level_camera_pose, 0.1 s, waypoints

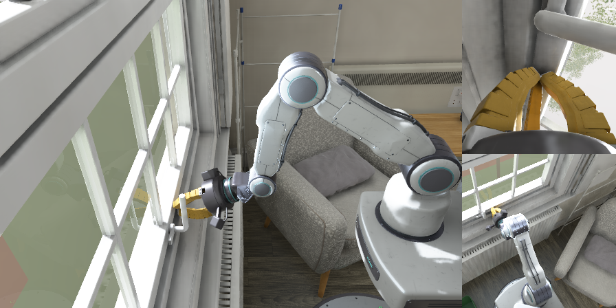R -164 647 682, -90 43 11, -43 -80 -42, 1. Camera 1614, -2 58 82, 100 4 0
R459662421410543511457420458001

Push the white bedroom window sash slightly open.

R448661421410542508458420456002
